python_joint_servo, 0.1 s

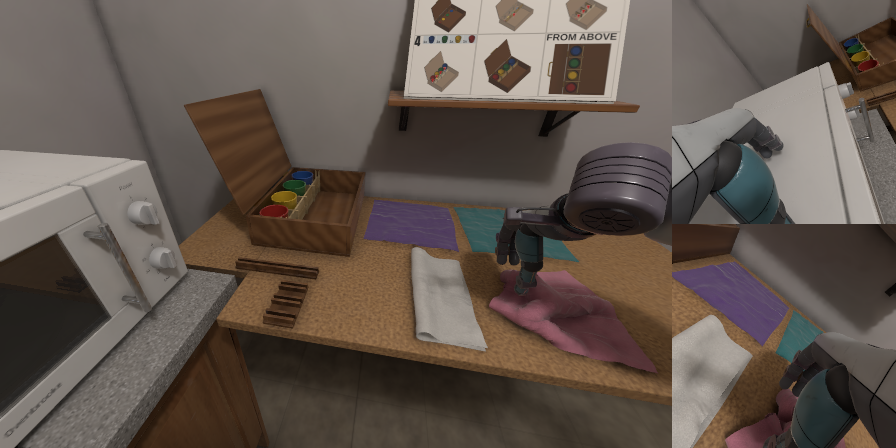R joints 115 89 -76 135 58 -86 68, 570 -442 974, -4 -9 -100, 92 -40 0, 65, tips 21 15 153, 30 100 154, 6 101 154. L joints 51 89 26 128 94 -96 38, 495 428 1213, 0 0 -100, -100 0 0, 119, tips 21 14 152, 30 -130 154, 6 -130 154. Torso joints 354. Base. Head -12 31. Camera 247 -18 1327, 84 -17 -52, -20 -98 0
right.servo_j([2.002, 1.546, -1.325, 2.352, 1.009, -1.497, 1.190])
right.gripper.move(0.065)
right.move_thumb(0.021, 0.015, 0.153)
right.move_index(0.030, 0.100, 0.154)
right.move_middle(0.006, 0.101, 0.154)
left.servo_j([0.887, 1.552, 0.451, 2.236, 1.633, -1.679, 0.661])
left.gripper.move(0.119)
left.move_thumb(0.021, 0.014, 0.152)
left.move_index(0.030, -0.130, 0.154)
left.move_middle(0.006, -0.130, 0.154)
torso.move(0.354)
base.move(0.000, 0.000, 0.000)
head.move(-0.202, 0.549)

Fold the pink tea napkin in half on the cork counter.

right.servo_j([2.022, 1.543, -1.293, 2.333, 1.060, -1.495, 1.145])
head.move(-0.201, 0.550)
